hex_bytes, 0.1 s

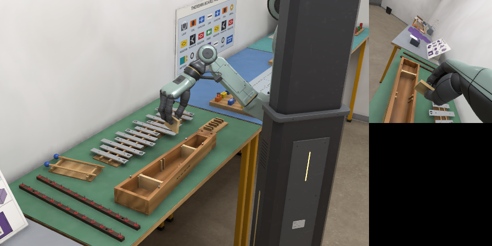R -23 780 1615, -14 99 -9, -79 -16 -59, 5, tips 20 45 148, 30 69 150, 8 68 149, -14 51 67. Base. Camera 994, 1 44 90, 100 -3 0

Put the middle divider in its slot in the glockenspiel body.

86A88A8177A98426CBFFF800800800800800800800800800800800800800800800
